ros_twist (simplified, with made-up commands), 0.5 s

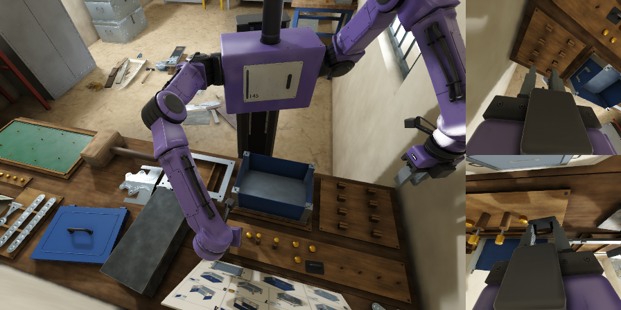R 553 -185 54, -36 19 -91, -24 -96 -11, 38. L 520 301 241, 0 0 -100, 0 -100 0, 30. Base. Camera 797 -169 765, -62 2 -78, 8 100 -4

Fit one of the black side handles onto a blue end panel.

right_twist: {linear: {x: -0.088, y: 0.042, z: 0.123}, angular: {x: 0.90, y: -0.91, z: 0.91}}
right_gripper: {position: 0.028}
left_twist: {linear: {x: 0.000, y: 0.000, z: 0.000}, angular: {x: 0.00, y: 0.00, z: 0.00}}
left_gripper: {position: 0.030}
cmd_vel: {linear: {x: 0.000, y: 0.000}, angular: {z: 0.000}}
